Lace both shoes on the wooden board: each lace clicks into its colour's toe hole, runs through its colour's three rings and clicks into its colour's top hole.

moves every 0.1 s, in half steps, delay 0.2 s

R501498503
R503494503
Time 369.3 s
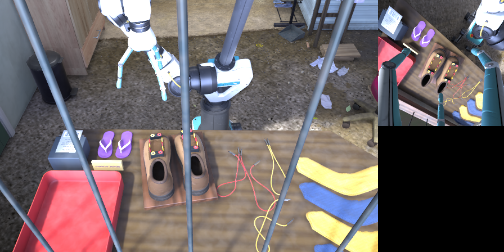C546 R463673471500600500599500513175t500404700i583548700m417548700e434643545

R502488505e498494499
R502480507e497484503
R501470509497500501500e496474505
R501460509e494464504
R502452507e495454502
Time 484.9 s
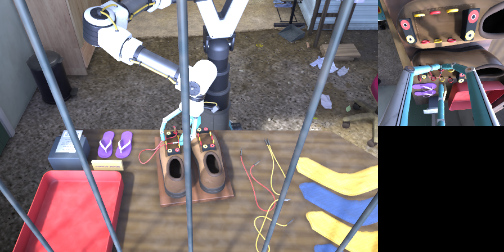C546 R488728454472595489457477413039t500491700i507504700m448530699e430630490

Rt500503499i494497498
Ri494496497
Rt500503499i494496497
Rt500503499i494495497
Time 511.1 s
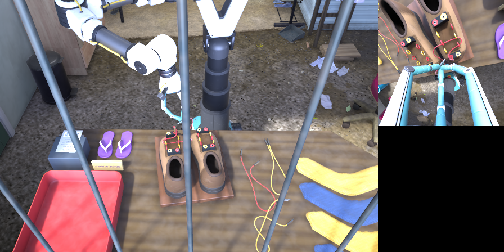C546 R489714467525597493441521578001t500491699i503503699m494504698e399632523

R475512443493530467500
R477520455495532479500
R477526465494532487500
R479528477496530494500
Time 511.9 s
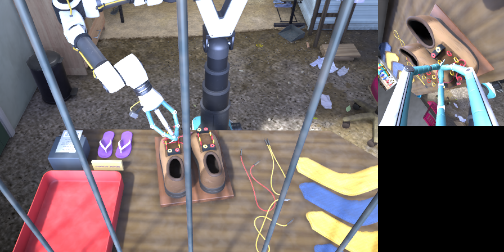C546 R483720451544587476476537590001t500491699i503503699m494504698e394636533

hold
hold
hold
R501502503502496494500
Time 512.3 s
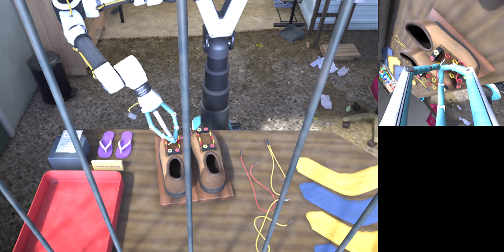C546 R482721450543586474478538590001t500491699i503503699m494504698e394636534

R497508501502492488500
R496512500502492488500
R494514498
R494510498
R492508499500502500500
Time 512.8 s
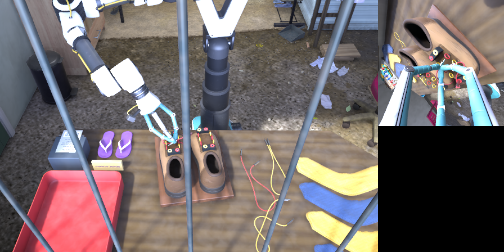C546 R482722450549584477477537590001t500491699i503503699m494504698e394637534

R490506498499506502500
R493506497499512504500
R496504499498518506500
R500500500498520506500
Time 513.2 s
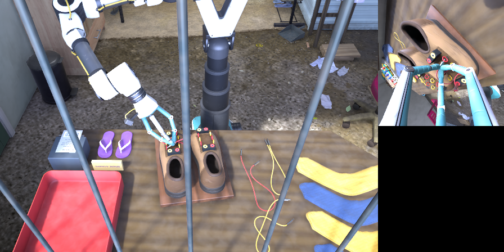C546 R480724450549584477479537590001t500491699i503503699m494504698e393637535

R504496501498516512500e503490493
R507494503497512518500
R511496504497510529500
R511498504496510537500
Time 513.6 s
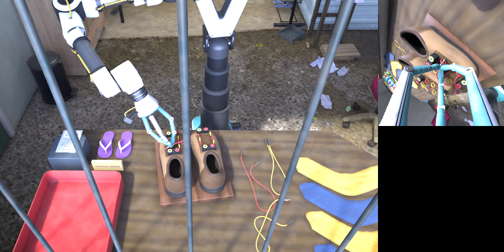C546 R479725449542586471486538591001t500491699i503503699m494504698e394636534

R510502502493512545500
R511502500491514550500
R511502500490516554500e554478405
R511502500490514554500
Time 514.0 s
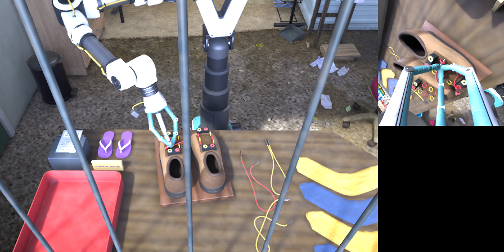C546 R479726449522592466483537591001t500491699i503503699m494504698e398634524

R507500498493510540500
hold
hold
hold
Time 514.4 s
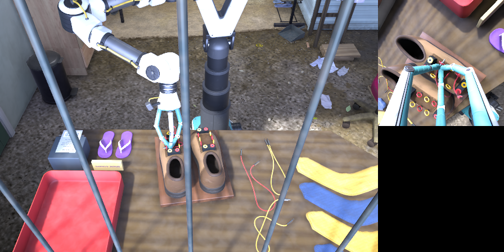C546 R479726448494592461480537591001t500491699i503504699m494504699e407631511

hold
hold
Rt500496499
Rt500497499
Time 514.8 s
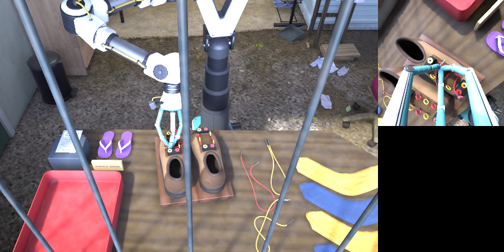C546 R479726448492592461480537591001t500491699i502504699m493504699e408631510

Rt500497499m508496497
Rt500496500
R502496501t500498501
hold
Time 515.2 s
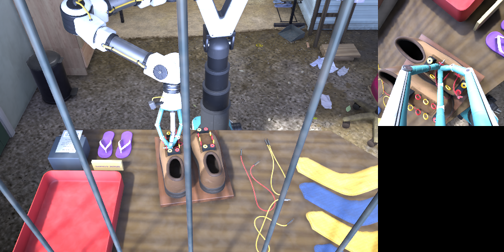C546 R479726448492592461480537591003t500488698i501503698m493502699e408631510

Rt500500501
Ri495495497
hold
Rt500499500
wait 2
R501488503
R500480504
R497472503503506493500
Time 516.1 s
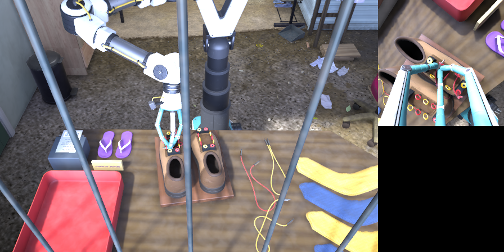C546 R479726448492592461480537591005t500485699i501503698m493502698e408631510

R492472499509514482500
R487478495516522470500
R483484489522530459500
R479490488526534454500
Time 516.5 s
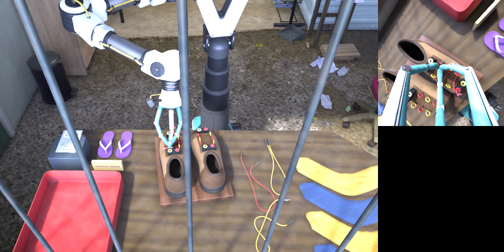C546 R478723448495593464486535593003t500485699i503500698m494500698e405630514

R477494487529538453500
R477494487533538455500
R478494485534538455500
R478494485535534460500
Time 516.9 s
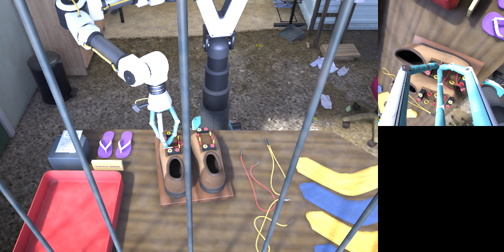C546 R476722447514597478512520597003t500485699i503500698m494500698e400633521

R482496486531530465500
R488496491521520478500
hold
R502496501503504497500
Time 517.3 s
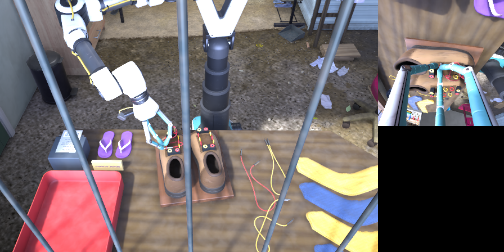C546 R473721446532594493533495594003t500485699i503500698m494500698e399635522

hold
hold
hold
Ri510508501m490509501
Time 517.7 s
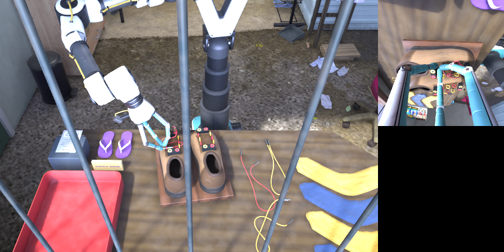C546 R473721445535594495535492593003t500485699i503500698m494500698e400635522

Rm485512504
R501496503m484512504
Rm483510503
Rm485509500
Rm486508499
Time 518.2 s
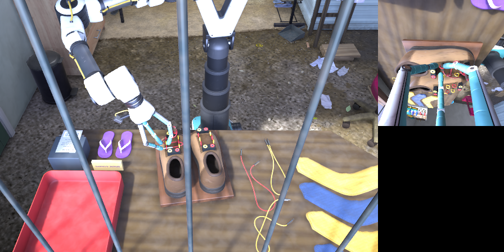C546 R473721445535594495535492593024t500485699i513508699m479512702e400635522

Rm486508499
Rm485508498
Rm486508498
hold
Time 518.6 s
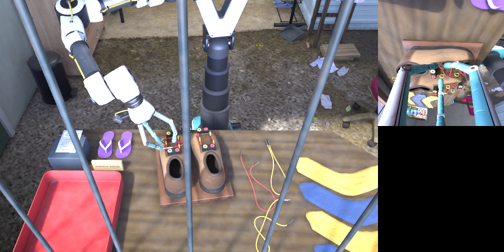C546 R473721445535594495535492593039t500485699i513508699m460523701e400635522

hold
hold
R507504503499490502500e501510496
R511508504498482506500e508512486
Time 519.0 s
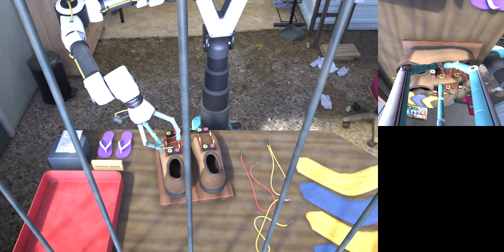C546 R473721445535594495535492593047t500485699i513508699m448530699e400635522

R514514503499478508500
R514514501499480508500
R510516502498486506500
R507514503
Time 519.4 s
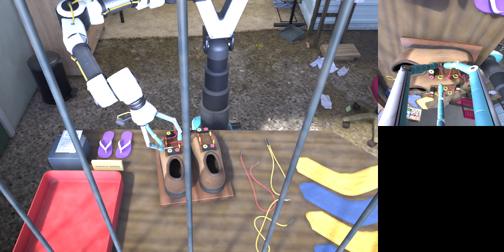C546 R474723446532595498526493596047t500485699i513508699m448530699e401637519

hold
R503504503
hold
hold
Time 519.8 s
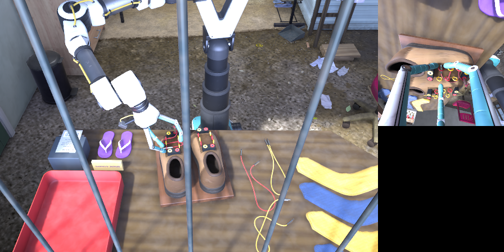C546 R475726446531595498522494597047t500485699i513508699m448530699e402637518

hold
Rt500507500i493495500
hold
hold
hold
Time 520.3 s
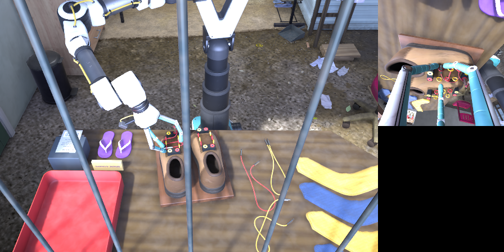C546 R475726446531595498522494597039t500490699i508504699m448530699e402637518

Ri497499500
Rt500502500i495498500
Ri494497499
Rt500503500i494496499
Ri495495498
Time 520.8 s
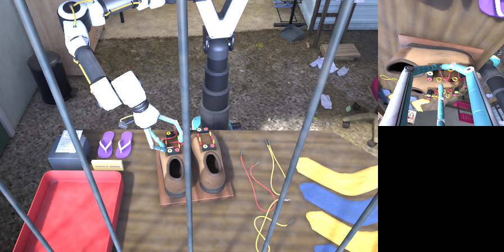C546 R475726446531595498523494597037t500491700i506504700m448530699e402637518

Ri496494497
hold
hold
hold
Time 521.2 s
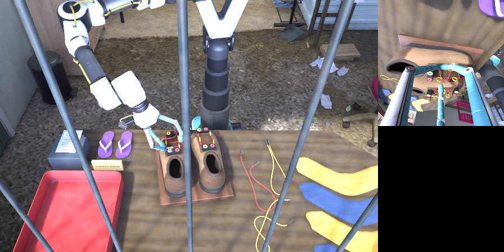C546 R475726446531595498523494597036t500491700i504504700m448530699e402637518

R497500501501498498500
R493502502501496496500
R486502497504492489500
R484502496506490485500
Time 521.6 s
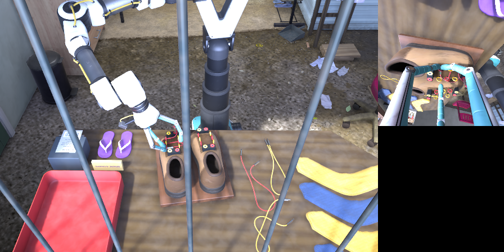C546 R475726446531595499522494597036t500491700i504503699m448530699e402638518

R487500495506490485500
R494500500
hold
R503498503500500500500
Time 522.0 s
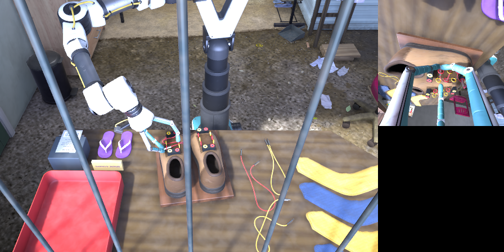C546 R472727445538592504516489598036t500491700i504503699m448530699e402639518

hold
hold
hold
Rt500490499i510506499
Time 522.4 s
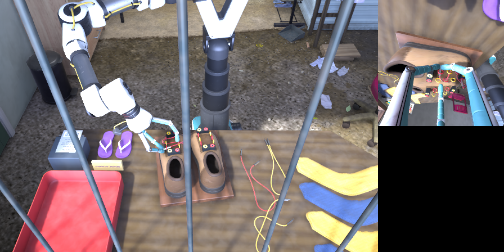C546 R472727445539592504516489598036t500491700i504503699m448530699e402639518

Rt500493498i508505498
Rt500493497i508505498
Rt500497500i504502501
Rt500500501i502500502
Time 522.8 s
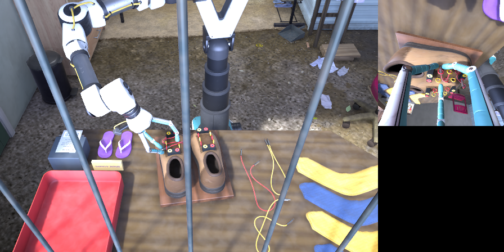C546 R472727445539592504516489598047t500484699i512507698m448530699e402639518

Ri500499502
Rt500502501
Rt500501500
Rt500501500
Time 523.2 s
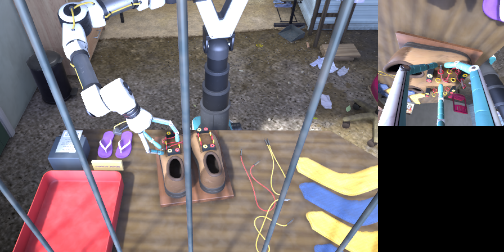C546 R472727445539592504516489598048t500484700i514508699m448530699e402639518

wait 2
R506498502501496496500
R507498503501492492500
R511498504502490490500
R511498504502490490500
hold
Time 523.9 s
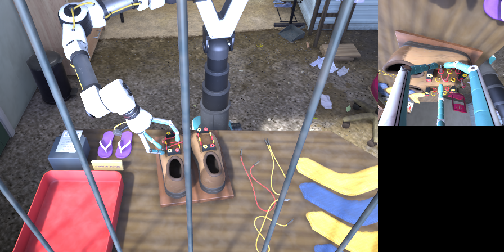C546 R473727445541591506513488598048t500484699i513508699m448530699e402640518

hold
hold
hold
Rt500507500i494497500
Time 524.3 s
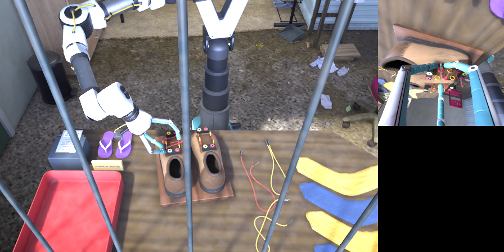C546 R474727446544589508509487599048t500484699i513508699m448530699e403641517

hold
hold
Rt500502500
Rt500503500i497497499
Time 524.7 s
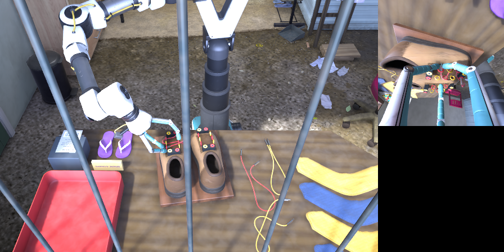C546 R474727446544589508509487599040t500490700i509506700m448530699e403641517

Ri495496499
Rt500504499i494495499
Ri494494498
Rt500505498i494493497
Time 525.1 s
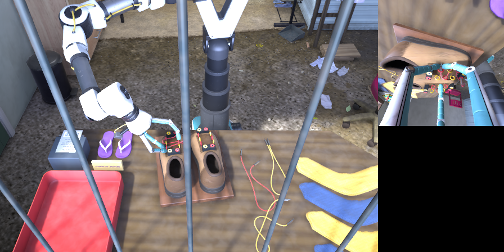C546 R474727446544589508509487599039t500491700i508505700m448530699e403641517

hold
hold
R500496500
R494494498499500502500
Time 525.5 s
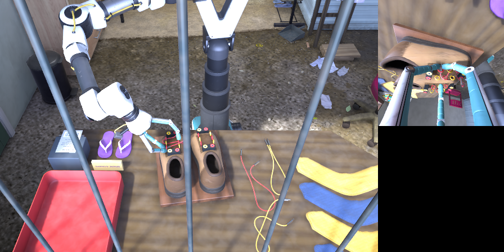C546 R474727446544589508509487599039t500491700i507505700m448530699e403641517

R488492498497500507500
R484492496496502511500
R484490498494502515500
R488492498495502513500
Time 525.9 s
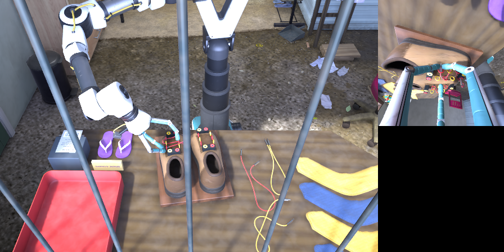C546 R472726445542591507509488599039t500491700i507505700m448530699e402640518

R492494499498502510500
R496496500
hold
hold
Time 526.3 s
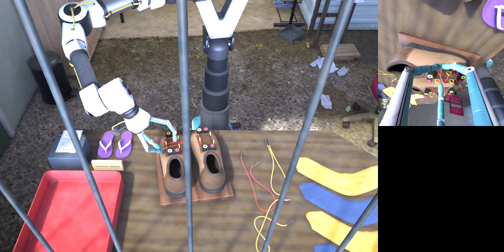C546 R470726444536593505511490599039t500491700i507505700m448530699e402639518

hold
hold
hold
R502492501
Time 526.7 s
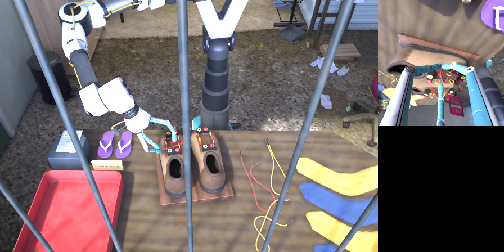C546 R470726444536593505511490599039t500491700i507505700m448530699e402639517

R500488500
R498484499
R498486499
R499488502
hold
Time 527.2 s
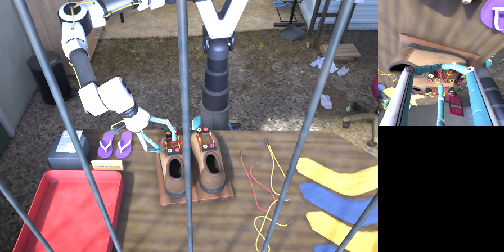C546 R470724444536593505511490599039t500491700i507505700m448530699e402638518

hold
hold
R496500500
R490500498
R482500497
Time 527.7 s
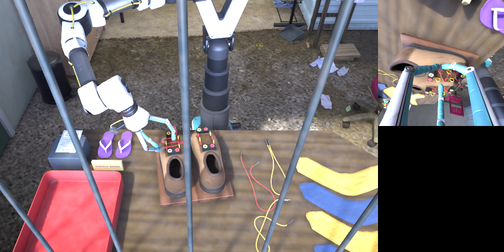C546 R469723444536593505511490599039t500491700i507505700m448530699e402638518

R477496498500502500500
R468490500503512503500
R458480503509524505500
R447472505510532508500
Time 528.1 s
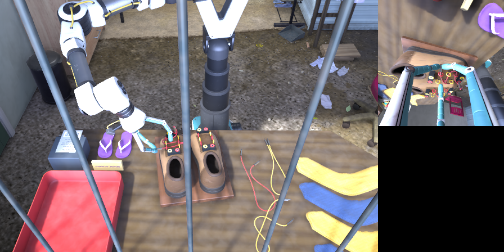C546 R465723443536593505513490599039t500491700i507505700m448530699e402638519

R440468505511532511500
R430464503507526509500
R425460499505516508500
R420458497503506510500
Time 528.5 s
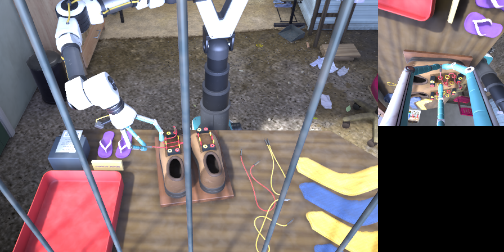C546 R455719443532595504531486594039t500491700i507505700m448530699e399636522

R414456495501500509500
R415456493499496508500e495484509
R413456492499494508500
R413454492499494508500
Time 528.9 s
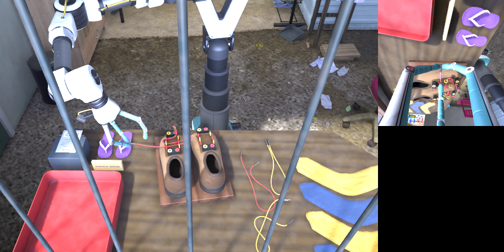C546 R440712442527596504533486593039t500491700i507505700m448530699e398634525

R415456493499494508500
R422460491499492508500
R440474489500490506500
R486504482500484504500
